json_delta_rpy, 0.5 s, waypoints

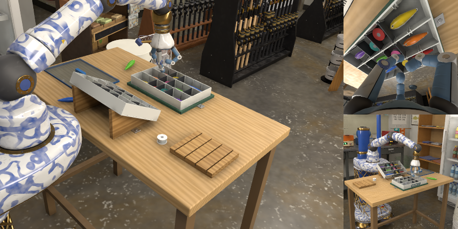R 671 90 78, 0 -9 -100, 91 41 -4, 9, tips 0 0 146, 16 10 108, -16 9 109. Base. Camera -218 -768 647, 63 56 -53, 69 -72 6

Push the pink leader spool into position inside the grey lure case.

{"arm": {"position": {"x": 0.5, "y": -26.5, "z": 0.6}, "rotation": {"roll": 5.7, "pitch": 0.1, "yaw": -24.6}, "thumb": {"thumb_x": 0.0, "thumb_y": 0.3, "thumb_z": -0.2}, "index": {"index_x": 0.5, "index_y": 0.4, "index_z": -0.2}, "middle": {"middle_x": -0.1, "middle_y": 0.0, "middle_z": -0.1}}, "base": {"forward": 0.0, "left": -0.1, "turn_left": 0.0}}
